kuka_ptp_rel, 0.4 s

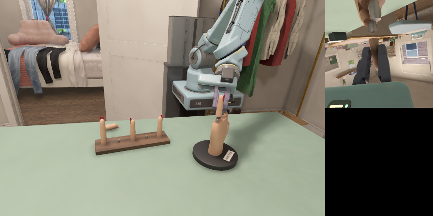R joints -17 36 -40 116 -11 -20 45, 629 -175 980, 69 -38 -61, 49 87 0, 14. Torso joints 499. Camera 1066 -439 1178, -89 21 -40, 21 98 4

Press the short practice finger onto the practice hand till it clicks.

PTP_REL {A1 0.08, A2 1.22, A3 0.09, A4 0.52, A5 1.38, A6 -1.60, A7 0.47}
GRIP(0.4)
